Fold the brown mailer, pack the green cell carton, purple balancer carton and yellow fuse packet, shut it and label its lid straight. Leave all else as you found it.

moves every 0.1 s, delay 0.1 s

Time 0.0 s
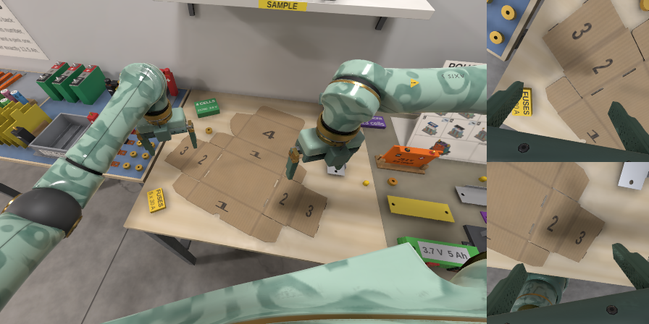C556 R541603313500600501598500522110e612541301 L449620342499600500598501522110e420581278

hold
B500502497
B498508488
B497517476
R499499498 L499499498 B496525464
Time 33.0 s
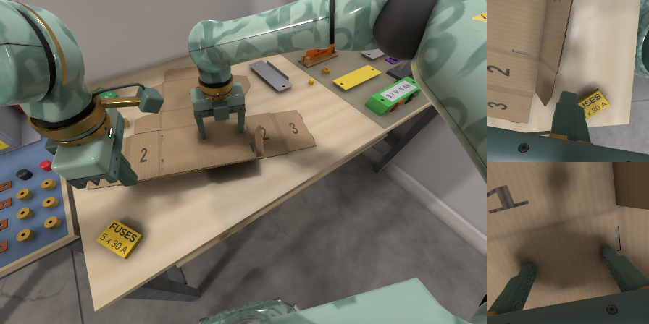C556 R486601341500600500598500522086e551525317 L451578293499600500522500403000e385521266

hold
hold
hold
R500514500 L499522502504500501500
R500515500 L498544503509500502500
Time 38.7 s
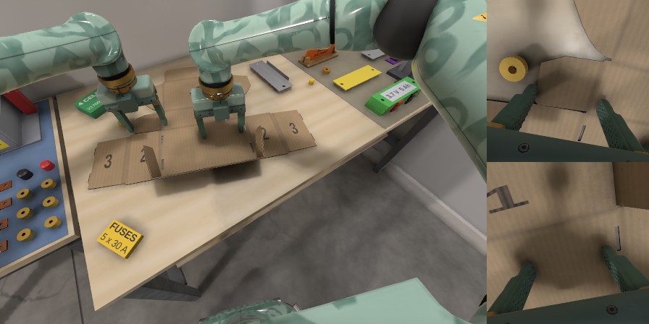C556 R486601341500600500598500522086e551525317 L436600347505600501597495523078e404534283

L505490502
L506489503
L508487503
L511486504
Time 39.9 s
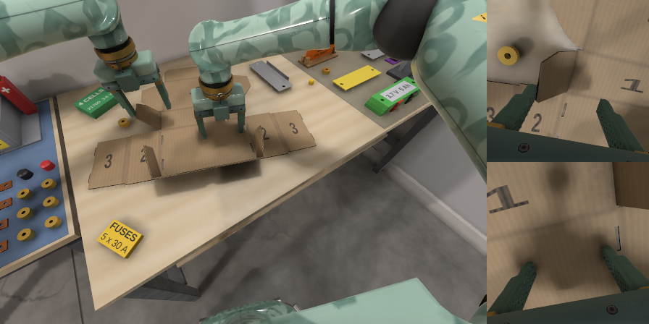C555 R486601342500600500598500522086e551525317 L443586349509600502597490523073e407527284

L515495506503500488469
L515501506502501488500
L514505505502501488488
L514510506502500489500
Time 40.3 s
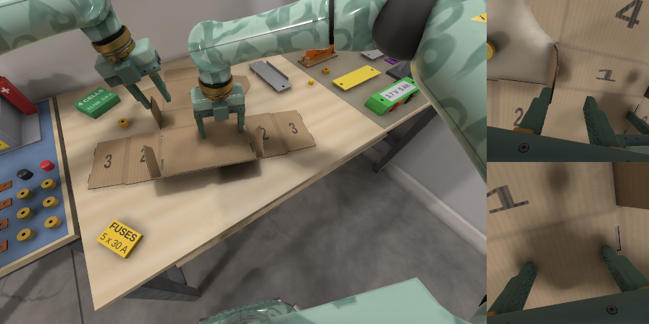C556 R486601342500600500598500522086e550525317 L449583351525597506594474522030e405529283

L515513506502500491500
L515520506501500495500
L516521505
L513521504500500499500
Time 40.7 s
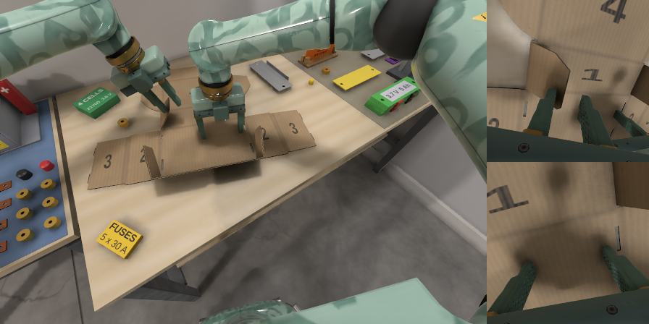C556 R486601341500600500598500522086e551525317 L456590352533594508592466522031e407535284

L508520504
L504516503
L502511502
L500507501
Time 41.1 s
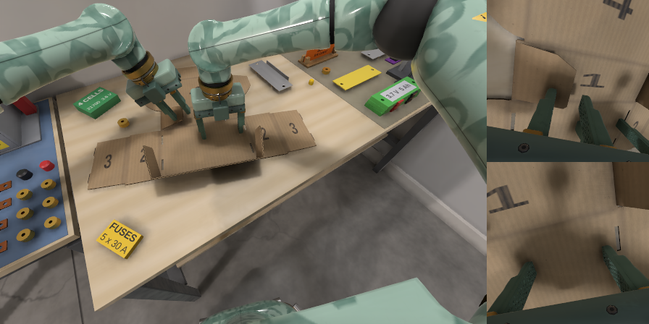C556 R486601341500600500598500522086e550525317 L459596353533594508591466522030e409539285

hold
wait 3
L499502502
L499503502
Le501497500
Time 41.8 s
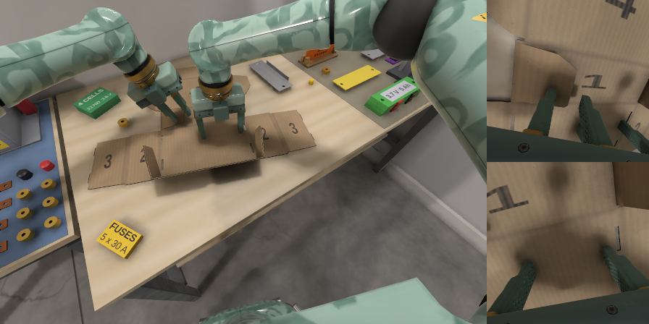C556 R486601341500600500598500522086e550525317 L458597353533594508591466522030e408539285

hold
hold
hold
L492490501499500503500
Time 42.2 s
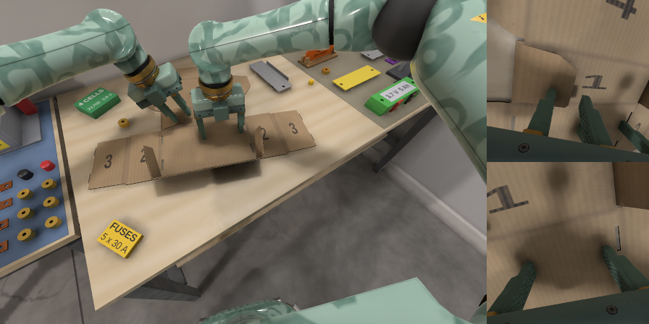C556 R486601342500600500598500522086e550525317 L458597353533594508591466522030e409538285

L483478500498501507500
L478482501497501511500
L477494505496500514500
L478503509496500514500
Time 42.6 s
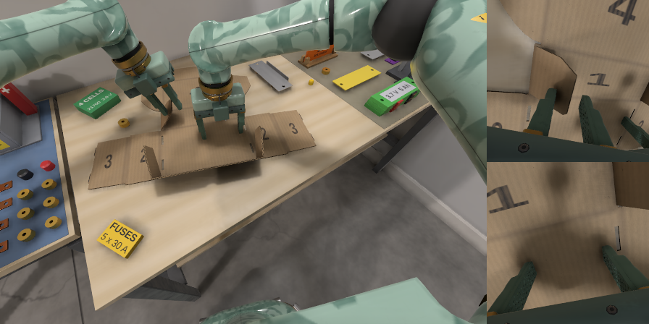C556 R486601342500600500598500522086e550525317 L451590353522597505595478522031e411532286

L478508512497500512500
L478511514498500511500
L480510513498500510500
L488507508499500506500
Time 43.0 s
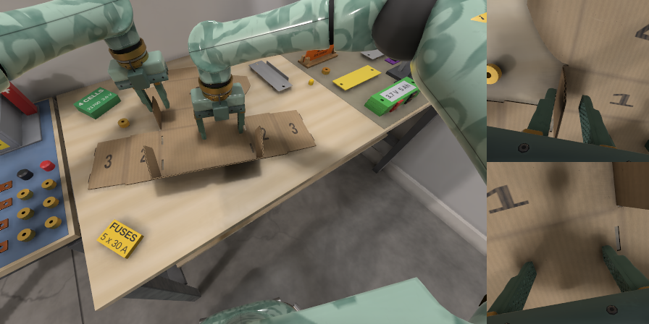C556 R486601342500600500598500522086e550525317 L442593357504600501597496523031e420533289

hold
L499502502500500501500
L499501502500500501497
hold
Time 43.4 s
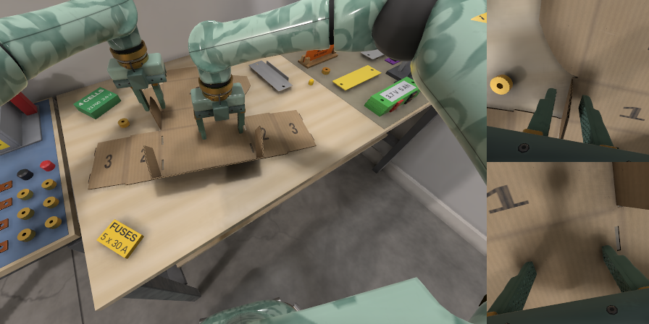C556 R486601342500600500598500522086e550525317 L440594358500600500597500523028e421533289

L500502502499500499497
L500502502
L500502501500500500497
hold
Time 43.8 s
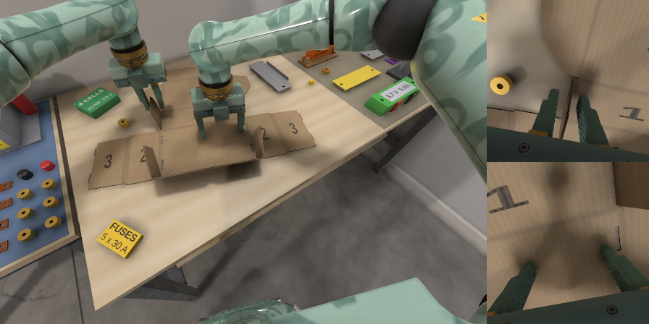C556 R486601342500600500598500522086e550525317 L440594359500600500597500523022e421534289

L499502502500500500497
L499502502
L500502501499500500497
hold
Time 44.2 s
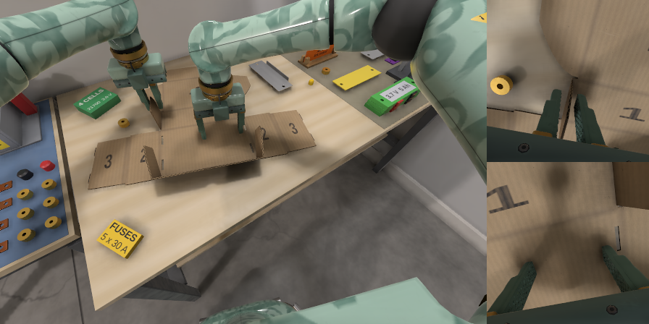C556 R486601342500600500598500522086e550525317 L440594358500600500597500523016e421534289

L500501502500500500497
hold
L499501502500500500497
hold
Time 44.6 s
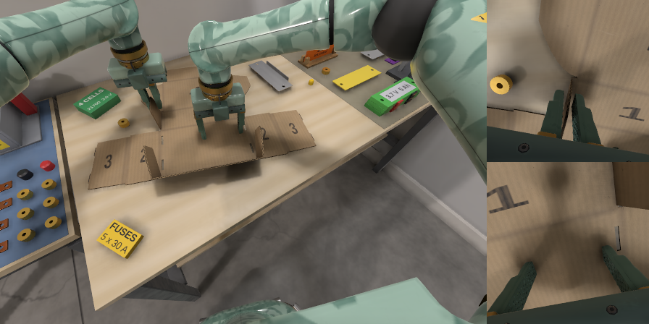C556 R486601342500600500598500522086e550525317 L440593359500600500597500523009e421533289

L499502501500500500497
hold
L498502501499500500497
hold
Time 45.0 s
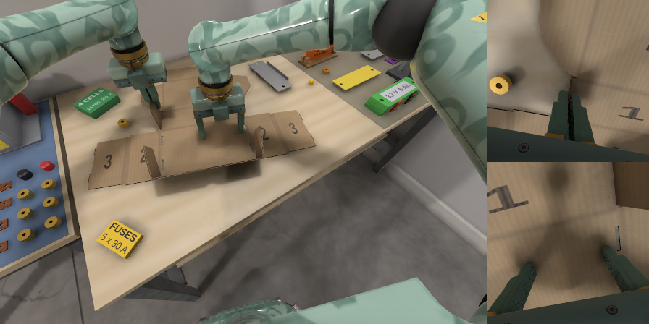C556 R486601341500600500598500522086e550525317 L440593359501600501597499523002e421533289

hold
hold
L499496495
L500491490499500501507
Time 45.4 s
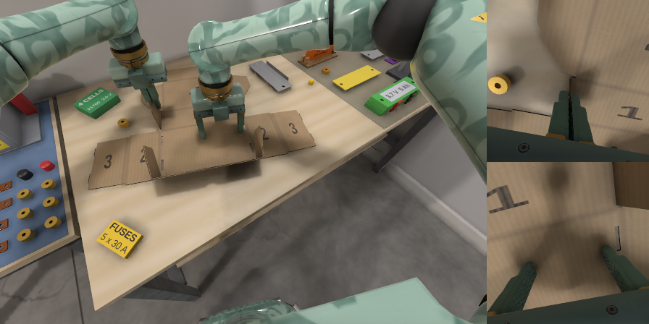C556 R486601341500600500597500522086e550525317 L440593358500600501597499523002e419533289

L502487485
L503486483
L503489483498501500507
L503491483
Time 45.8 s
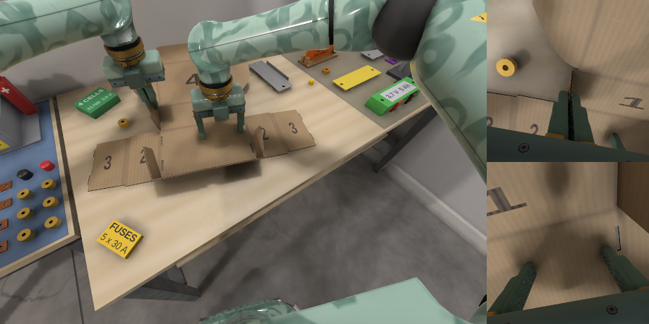C556 R486601341500600500597500523086e550525317 L442588352501600502597499523003e412528286

L504494482e488487493
L504496481
L505499480
L505502481
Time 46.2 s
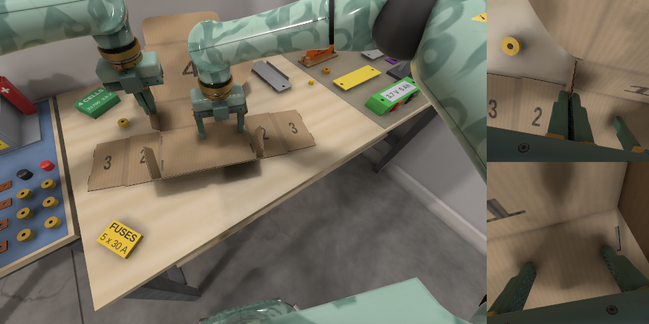C556 R486601341500600500597500523086e550525317 L444586344500600502597499523003e406524282

L505505481
L505507481
L505511482
L504514484
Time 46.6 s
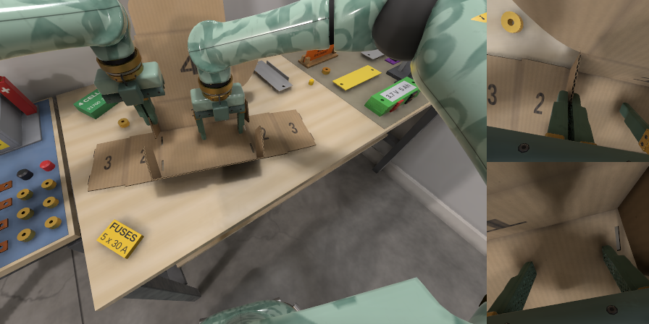C556 R486601341500600500597500523086e550525317 L446588337500600502597500523003e402523280

L504517487
L503520490
L502522493
L501522496
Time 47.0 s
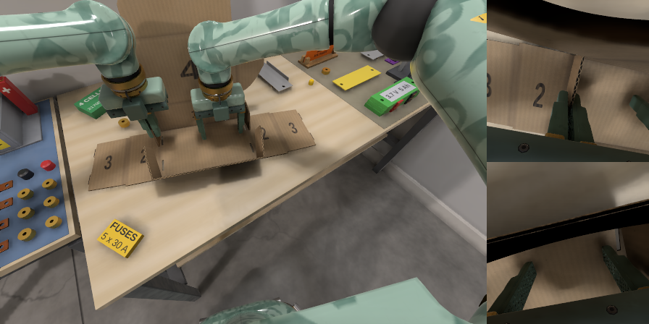C555 R486601342500600500597500523086e550525318 L447593332500600501597500523003e400525280

L500522499
L500522501
L500520502
L500518503
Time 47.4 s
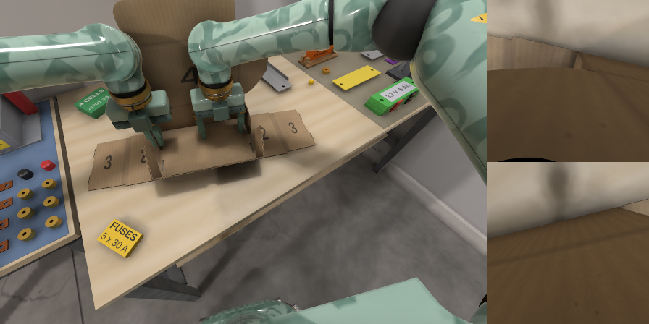C555 R486601342499600501597500523086e550525318 L447599331500600501597500523003e400528280

L500518503
L499517502
L499514502
hold
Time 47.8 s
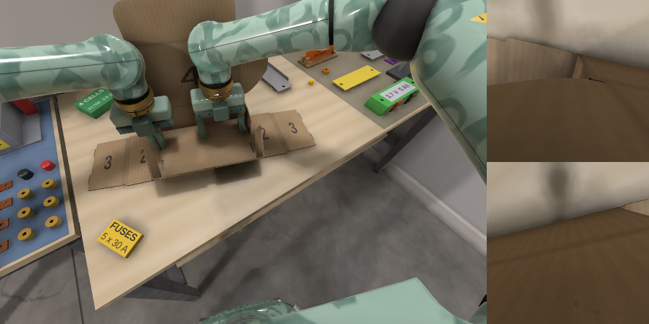C555 R486601342499600501597500523086e550525318 L447601331500600501597500523003e400530280

hold
R500493500
R501470500499500500496
R503451499502500501500
R508452496505500501483
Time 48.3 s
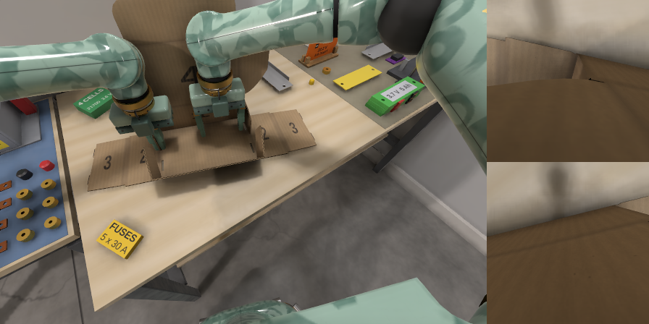C556 R486592341499600501597500523082e553518316 L447601330500600500597500523003e400529279

R518469492510500502500
R528485487515500504484
R532492485517500504500
R531495485517500504487
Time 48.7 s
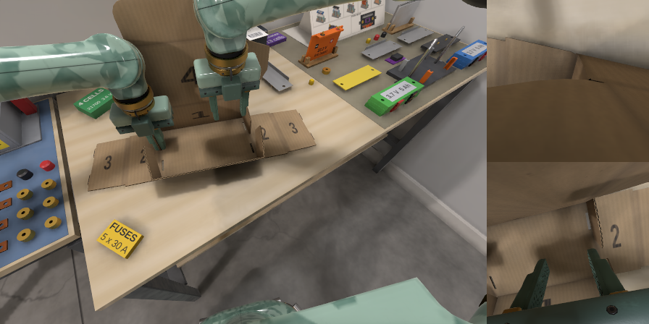C556 R495580336495598519597501523048e569506312 L447601330500600500597500523003e400530280

R528503486516500504500
R524513488514500503500
R514530495510500502500
R504544501505500501500
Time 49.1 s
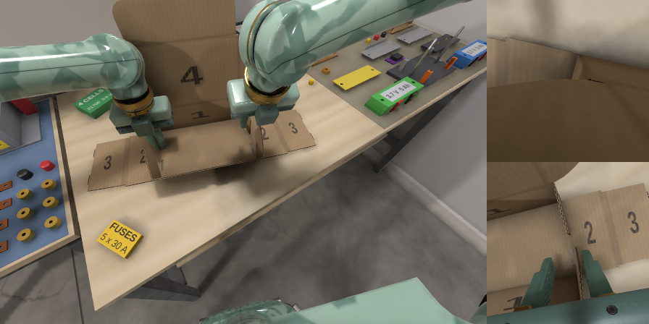C556 R507582330489590541597501523035e579506310 L447601331500600500597500523003e400530280

R499544504
R499535505
R498518509
R497504513
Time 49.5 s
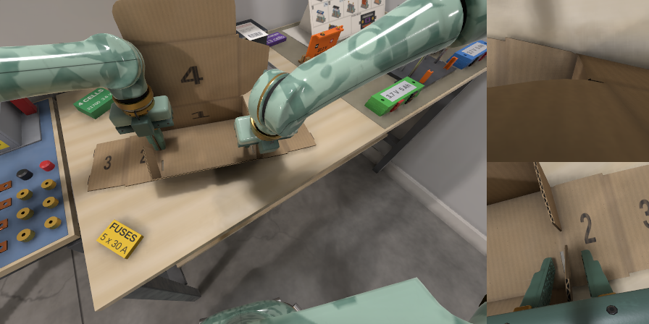C556 R507599331489589543597501523035e576516314 L447601330500600500597500523003e400529279

R496499515
R496500515
R496501515499500500500
R497502515
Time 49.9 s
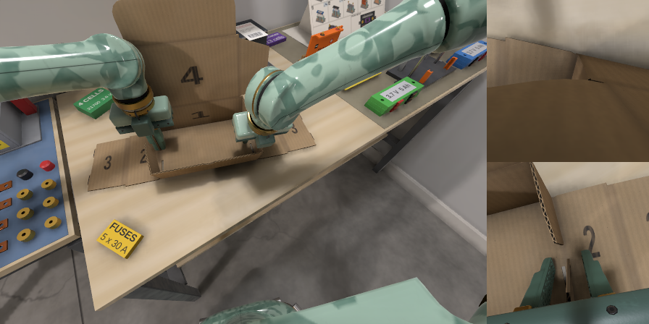C556 R505598337489589544597501523035e576517314 L447601330500600500597500523003e400529280

R497503515499500499500
R496504514498500499500
R494505514
R494506513499500500500 L500510502
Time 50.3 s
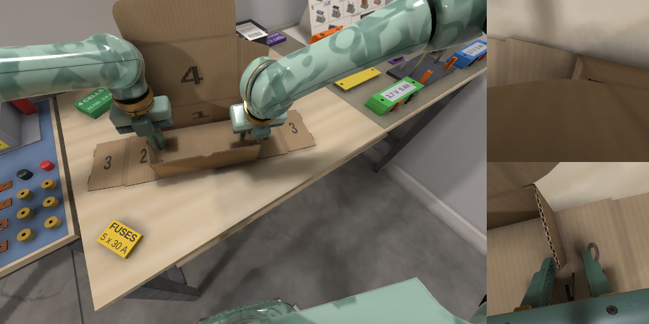C556 R504599342490590542597500523035e574518315 L447601330500600500597500523003e400529280

R496509508499500500500e494503502 L500505501497500499500
R499511504 L500500501495500498500
R500511503500500500464 L500499501495501499500
R500511503
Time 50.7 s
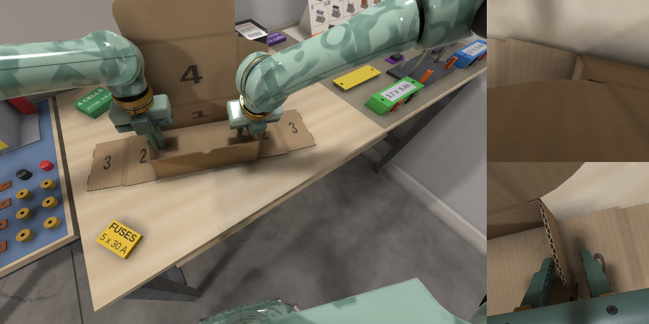C556 R503600344490591541597501524036e573518315 L447600330501600495597500523003e401529280

hold
hold
hold
hold
L500493500503498500528
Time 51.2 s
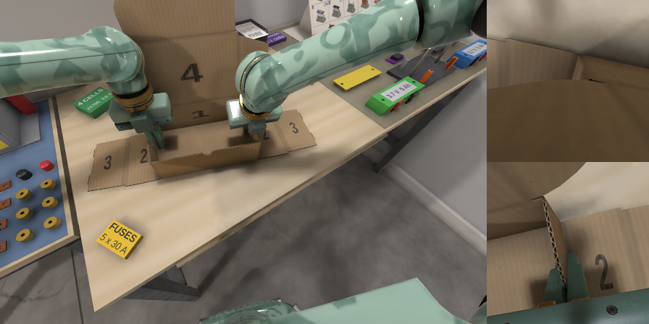C556 R502599345489591541597501524002e573518315 L447600330501600495598500522003e401529280

L500483499505498501530
L499471499504498501500
L499465500
L499461501
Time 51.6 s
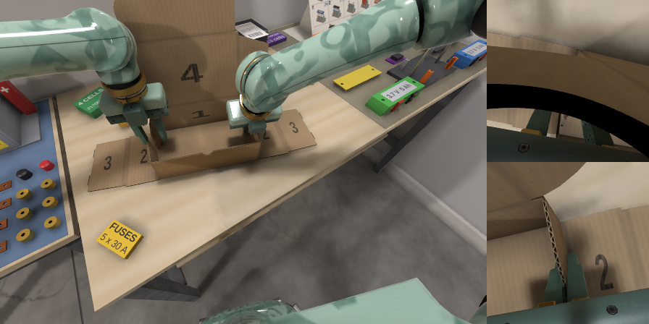C556 R502599345489591541597501524002e573518315 L447589329500600500597500525033e399522278

L496463499500500499524
L480477495500500498500
L463494491500500497519
L456505490500500496500
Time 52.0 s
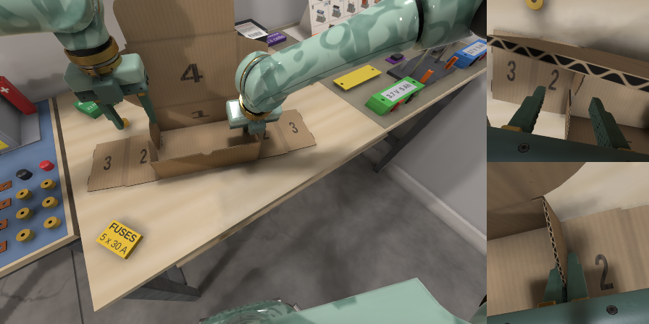C556 R502599344489591541597501524002e573518315 L439578327503600501597497525076e392517271

L457511490501500497500
L462522491500500498500
L468532493
L475537495
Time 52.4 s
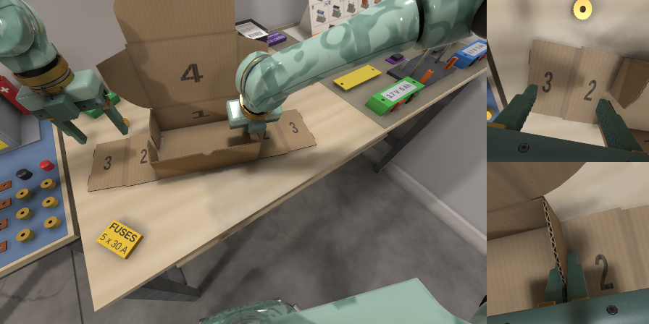C556 R502599344489591541597501524002e573518315 L422587322507600501597493525076e381525261

L481535496
L490528498
L498521500
L502516501
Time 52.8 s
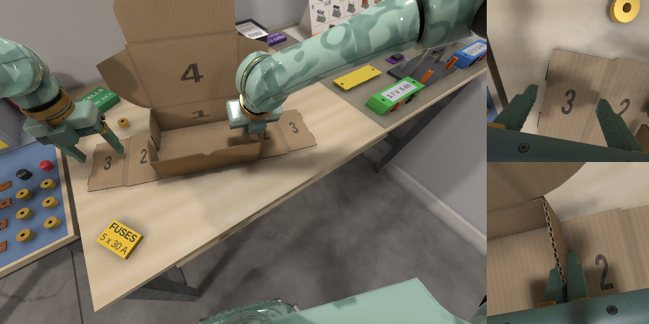C556 R502599344489591541597501524002e573518315 L417599321507600501597493525076e379531259

L502512502
hold
hold
R502513502 L504505502
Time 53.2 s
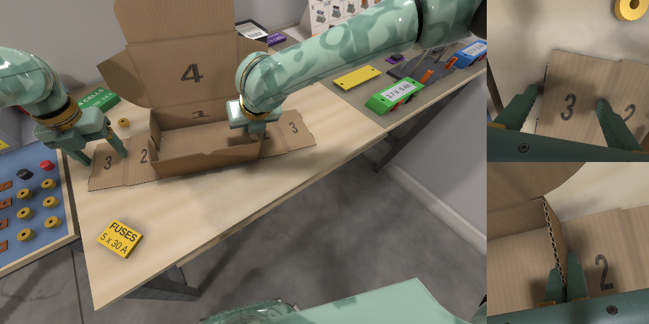C556 R502600345489591541597501524002e573518315 L417601321505600501597495525076e379532260

L507504503
R502514502 L509503503
L510503504
hold
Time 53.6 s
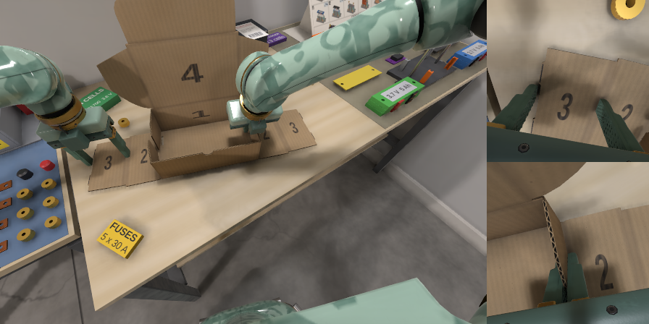C555 R502600345489591541597501524002e573518315 L419601322504600501597496525077e380532262

hold
L504501502
L504498502
L505495503
L505492503e501493500
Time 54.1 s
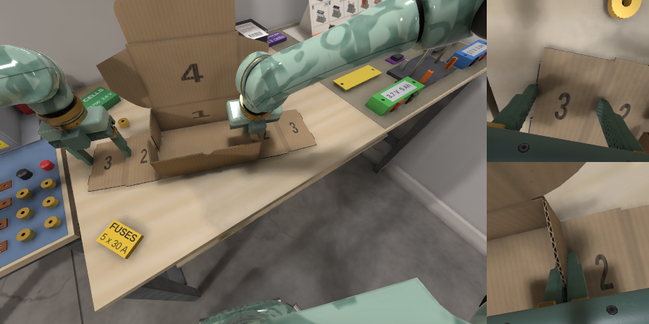C556 R502599345489591541597501524002e573518315 L419601322505600501597495525077e380532262

L506490503
L507489503
L509487503
L511486503
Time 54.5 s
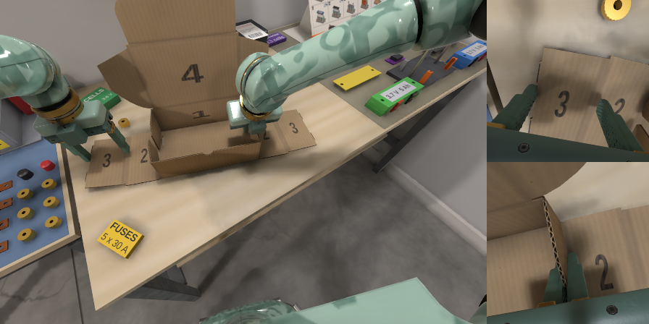C556 R502600345489591541597501524002e573518315 L420597322505600501597495525077e381528262

L514484504
L517484505
L522484506
L523487507
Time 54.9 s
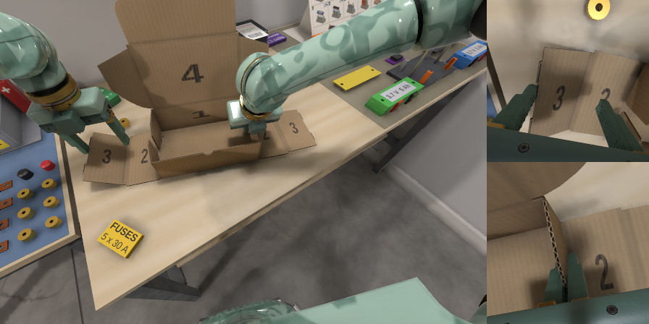C555 R503600345489591541597501524002e573519316 L424589323504600501597496525077e383524264

L518495505
L509502503
hold
hold
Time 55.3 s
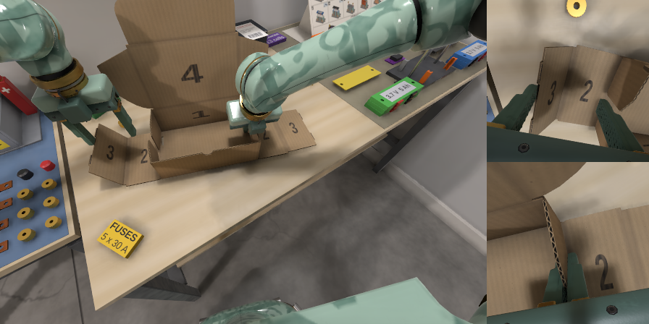C555 R502600345489591541597501524002e573519316 L428585324504600501597496525077e385522266

L490505499501501497478
L476507495501501495460
L470508492502500490464
L473512491503500486475
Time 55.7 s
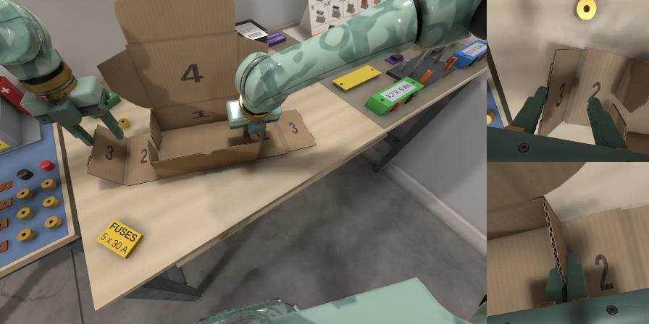C555 R502600345489591541597501524002e573518315 L421587322508600502597491524033e379526259

L473511491504500485500
L474510491503500485487
L479514493503500485500
L486519496503500486500
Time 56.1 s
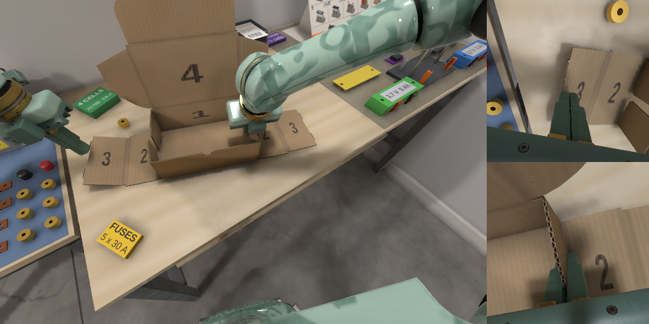C556 R502600345489591541597501524002e573518315 L410591318530595507592469523000e370534245

L494522499503500488500
L503522502502500491500
L512515504501500494500
L519505506501500496500
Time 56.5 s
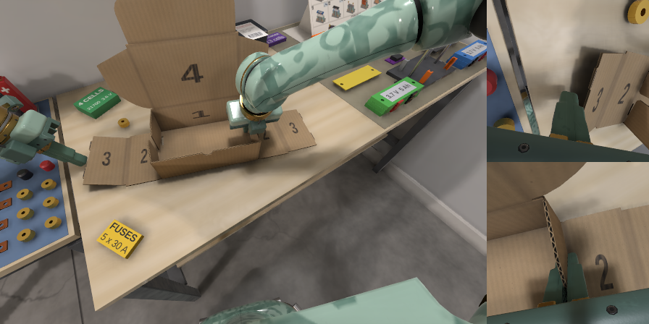C556 R502600345489591541597501524002e573518315 L409600317545588511586453521000e369540242

L521497507
L520492506500499499500
L518486506500499499500
L518483505e502490506
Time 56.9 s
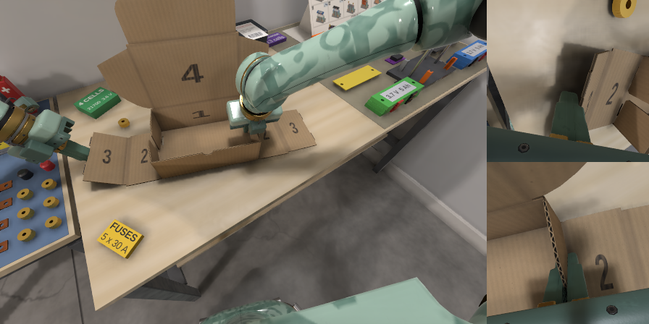C556 R503600345489591541597501524002e573518315 L416597319548587513584450521000e370539245

L517481505
L516479505500500500510
L518478506500500499500
L520479507500501498540
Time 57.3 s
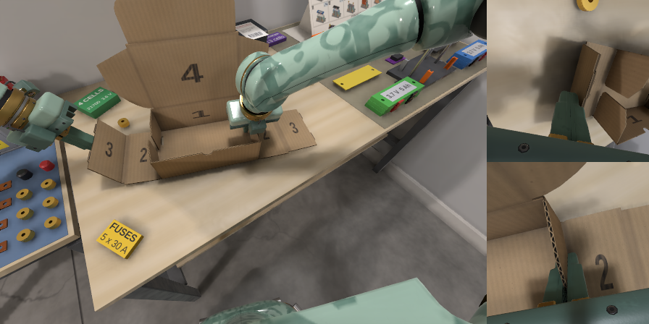C556 R502600345489591541597501524002e573518315 L423588321548587513584450521010e371535248

L519484506501501494540
L516490506502500492519
L509496504501500494500
hold
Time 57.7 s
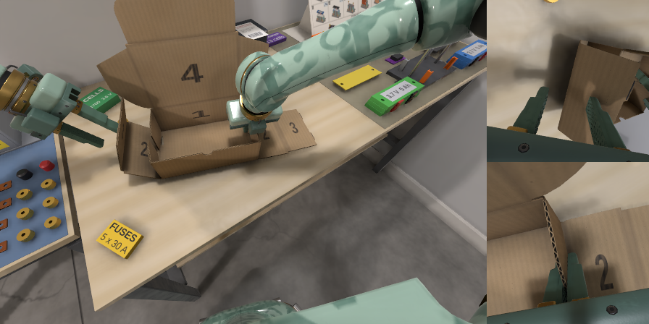C556 R502600345489591541597501524002e573518315 L431582322555582514580443520059e372534249

hold
hold
hold
hold
L513501505500500498507
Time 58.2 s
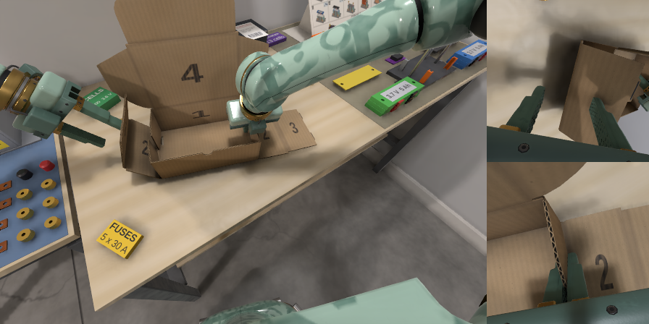C556 R502600345489591541597501524002e573518315 L431581322556581514579442519058e372535249

L526501507501500496512
L532502508501500495500
L531503508501500495497
L529504508501500495500e508503513
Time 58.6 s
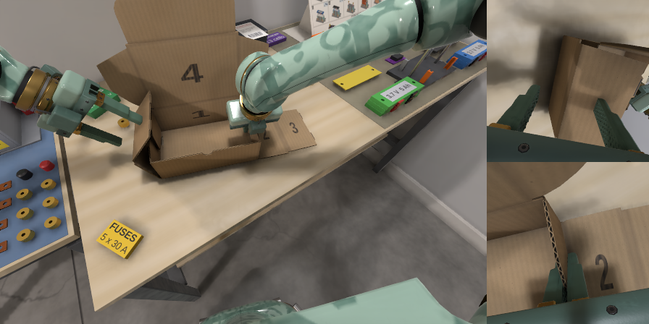C556 R502600345489591541597501524002e573518315 L443582325562577515575436519071e375537254

L526506508501500496489
L521509507500500500500
L516510506499501505483
L510510504497501511500
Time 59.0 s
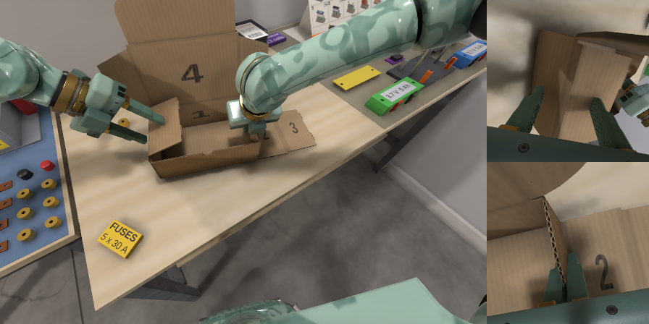C556 R502600345489591541597501524002e573518315 L452584328562577516575436518054e379537260

L504510502496500516491
L499510501495500518500
L499510501495500517490
L497512501496500517500
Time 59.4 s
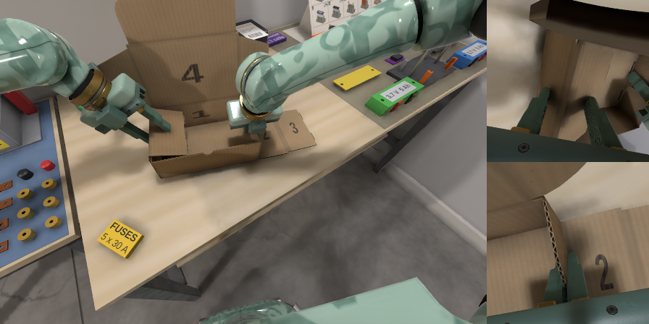C556 R502600345489591541597501524002e573518315 L452588328541590510588457522036e385530267

L498514501496500517494
L497516501495500517500
L498518501495500517500
L498520501496500517500
